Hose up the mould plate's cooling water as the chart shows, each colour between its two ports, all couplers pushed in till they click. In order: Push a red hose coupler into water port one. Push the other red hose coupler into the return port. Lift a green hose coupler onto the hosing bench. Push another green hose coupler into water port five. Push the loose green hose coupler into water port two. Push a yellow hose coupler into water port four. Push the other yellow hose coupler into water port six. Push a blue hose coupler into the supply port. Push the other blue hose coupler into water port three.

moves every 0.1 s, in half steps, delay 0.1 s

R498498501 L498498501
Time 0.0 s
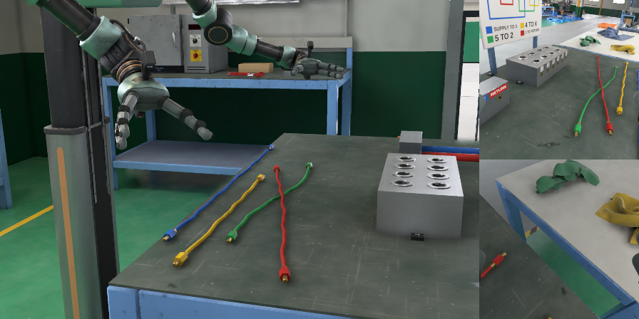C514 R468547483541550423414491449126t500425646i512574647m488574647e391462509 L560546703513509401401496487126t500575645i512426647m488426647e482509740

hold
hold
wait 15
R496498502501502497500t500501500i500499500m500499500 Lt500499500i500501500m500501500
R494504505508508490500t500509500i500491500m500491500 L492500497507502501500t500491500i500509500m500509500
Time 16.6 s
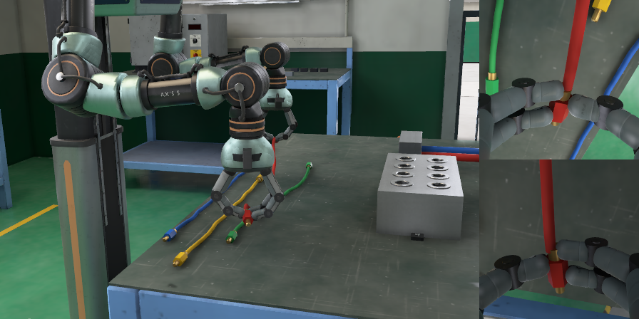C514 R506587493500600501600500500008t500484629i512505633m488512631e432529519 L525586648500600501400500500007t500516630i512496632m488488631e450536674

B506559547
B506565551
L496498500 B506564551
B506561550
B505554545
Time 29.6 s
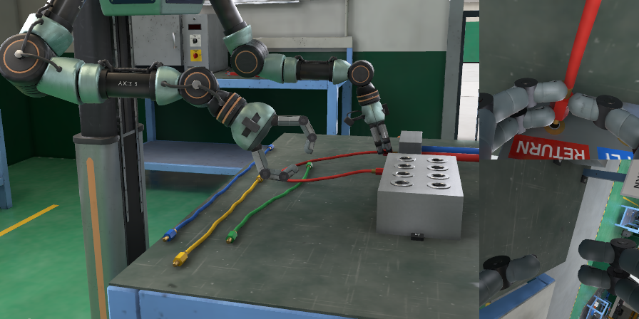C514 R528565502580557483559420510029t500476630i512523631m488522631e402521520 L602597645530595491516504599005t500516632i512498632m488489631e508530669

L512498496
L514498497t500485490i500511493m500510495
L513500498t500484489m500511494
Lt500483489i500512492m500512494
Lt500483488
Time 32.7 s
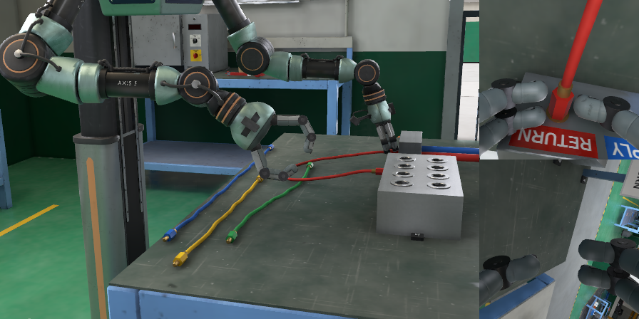C514 R528565502580557483559420510029t500476630i512523631m488522631e402521520 L605595644530595491516505599024t500522629i512481630m488480630e510529668

L466412513494490496500t500502500i500498500m500498500
L456412520483476489500i500498500m500498500
L449434524473460482500i500498500
L449456524466454482500
L453468522461454482500
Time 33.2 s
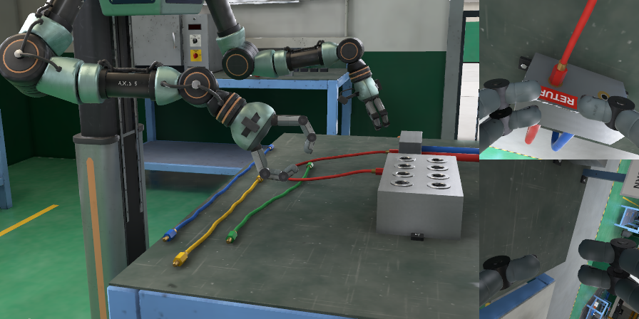C514 R528565502580557483559420510029t500476630i512523631m488522631e402521520 L595577647541590486496517598029t500524629i512478630m488478631e494533682

L456474520458456483500
L456476520456456484500
L455476521454458485500
L455476521452460486500
L455476521451462487500
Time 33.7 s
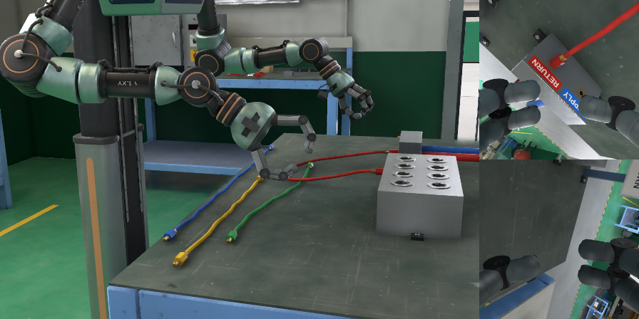C514 R528565502580557483559420510029t500476630i512523631m488522631e402521520 L584571652561575474467554577029t500524629i512478630m488478631e474529701

L457476522451464487500
L464480518459472490500
L472486512467480492500
L485492506480490497500
hold
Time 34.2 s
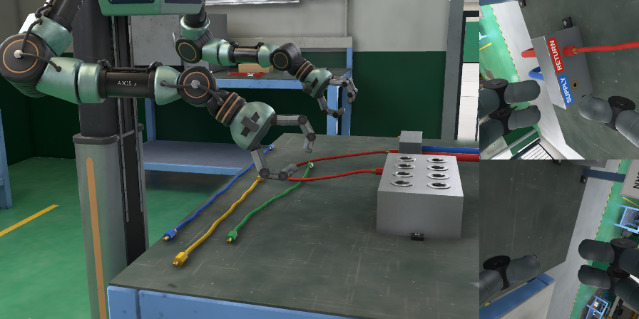C514 R528565502580557483559420510029t500476630i512523631m488522631e402521520 L576566656574559468457579545029t500524629i512478630m488478631e464521713

hold
hold
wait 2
L500498500
hold
hold
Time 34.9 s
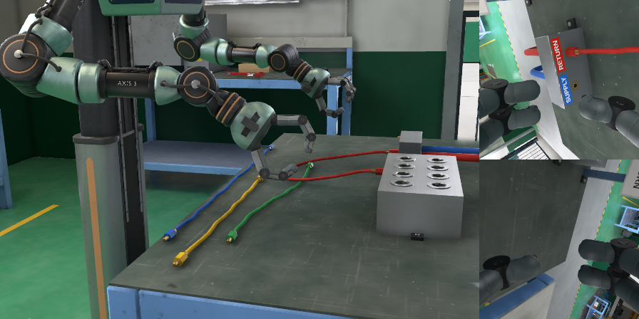C514 R528565502580557483559420510029t500476630i512523631m488522631e402521520 L576565656575558467457580542029t500524629i512478630m488478631e464520714

hold
R484506508506502512500 L487506497502496513500
R465512520514506527500 L472512494503492528500
R448518529518508540500 L459518490507488544500
R439524534522512547500 L451522487507484553500
R437528535522512552500 L450526485509482556500
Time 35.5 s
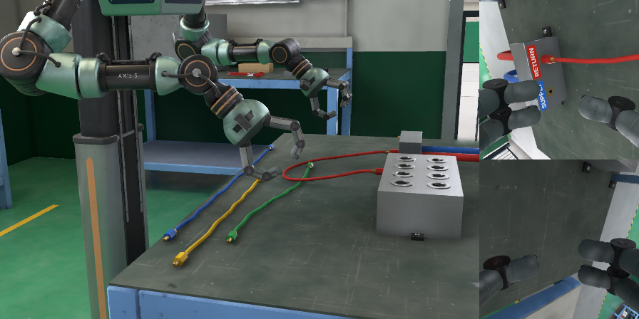C514 R518569507563577486577437498029t500476630i512523631m488522631e402520519 L568570654559577475434564540029t500524629i512478630m488478631e465524708

R436532537522514556500 L450532485511480557500
R438538536521514554500 L451538487515480555500
R436548537519516555500 L449548488515480555500
R441566535518516552500 L452566489516480553500
R448580531514514545500 L456580489517480547500
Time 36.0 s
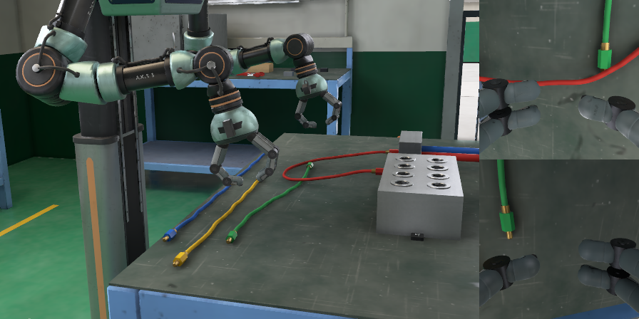C514 R501582516519598496596481479029t500476630i512523631m488522631e411529530 L555582651519598492407520529029t500524629i512478630m488478631e471535685

R461576525508510534500 L466576491514484536500
R473558518506506524500 L476560492509490522500
R485532510 L486534498505496511500
hold
R496500502500500500500
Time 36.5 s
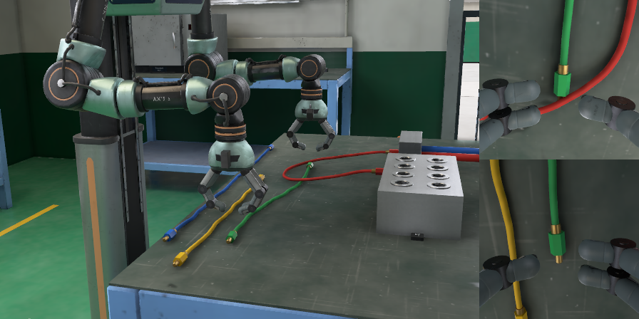C514 R494595519501600500596499473029t500476630i512523631m488522631e417533538 L549595649500600500403500522029t500524629i512478630m488478631e474537675

hold
hold
hold
R500498500
R500498500
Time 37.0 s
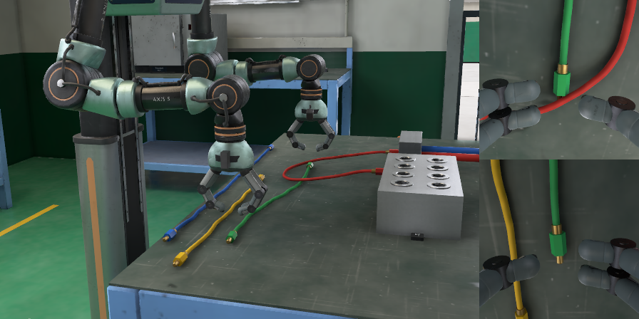C514 R494595519500600500596500473029t500476630i512523631m488522631e417533538 L549595649500600500403500522029t500524629i512478630m488478631e474537674

hold
hold
R497522499501496502500 L496522500
R495546498499492503500 L494546501
R495554498 L494554501
R497548499 L496546500500502500500
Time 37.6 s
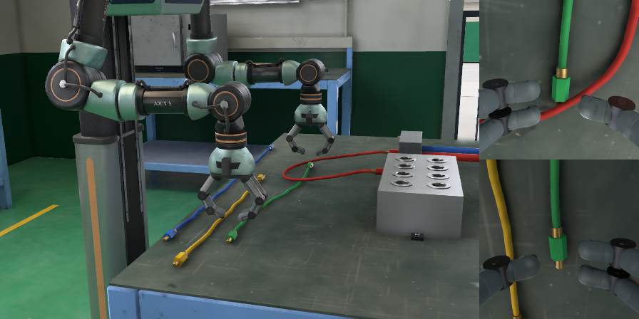C514 R494601519499600500597501477029t500476630i512523631m488522631e418534540 L549601649500600500403500523029t500524629i512478630m488478631e473537674

R498536501 L497534499
R498524501t500505500i500496500m500496500 L498524501t500495500i500504500m500504500
R498514501t500506500i500495500m500495500 L498516501t500494500i500505500m500505500
R498510501i500495500m500495500 L498510501i500505500m500505500
Rt500503500i500495500m500495500 L498506501i500505500m500505500
